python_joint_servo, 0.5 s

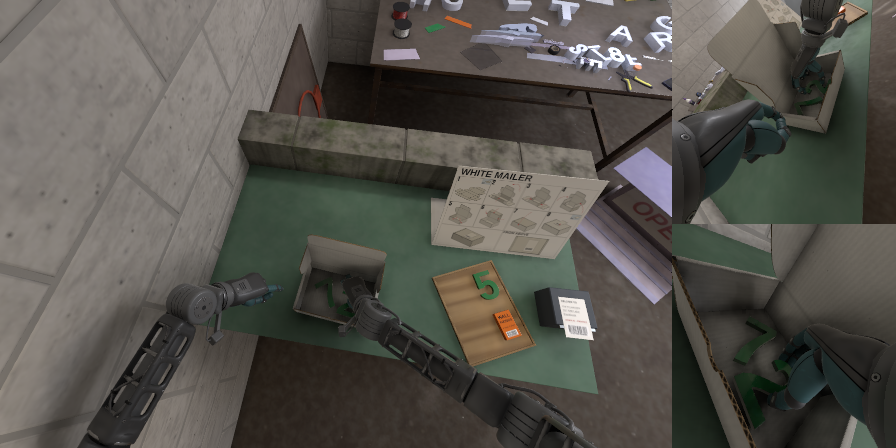R joints 0 19 -51 83 -18 -41 53, 378 -66 878, 0 -1 -100, 97 23 0, 52, tips 16 11 124, 24 78 125, 6 77 125, -10 43 56. L joints -11 33 -19 108 48 -57 -43, 374 196 1009, 0 6 -100, -49 87 5, 0, tips 33 -78 95, 28 -109 122, 5 -40 64, -10 -38 59. Torso joints 670. Base. Head -5 66. Camera 219 -5 1811, 41 -4 -91, -9 -100 0
right.servo_j([0.003, 0.333, -0.884, 1.449, -0.316, -0.719, 0.917])
right.gripper.move(0.052)
right.move_thumb(0.016, 0.011, 0.124)
right.move_index(0.024, 0.078, 0.125)
right.move_middle(0.006, 0.077, 0.125)
right.move_ring(-0.010, 0.043, 0.056)
left.servo_j([-0.198, 0.581, -0.325, 1.888, 0.834, -1.000, -0.751])
left.gripper.move(0.000)
left.move_thumb(0.033, -0.078, 0.095)
left.move_index(0.028, -0.109, 0.122)
left.move_middle(0.005, -0.040, 0.064)
left.move_ring(-0.010, -0.038, 0.059)
torso.move(0.670)
base.move(0.000, 0.000, 0.000)
head.move(-0.088, 1.151)

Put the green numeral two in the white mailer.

right.servo_j([-0.004, 0.354, -0.881, 1.511, -0.294, -0.759, 0.897])
right.gripper.move(0.056)
right.move_thumb(0.016, 0.009, 0.124)
right.move_index(0.024, 0.081, 0.125)
right.move_middle(0.006, 0.081, 0.126)
left.move_thumb(0.033, -0.078, 0.094)
left.move_index(0.029, -0.109, 0.122)
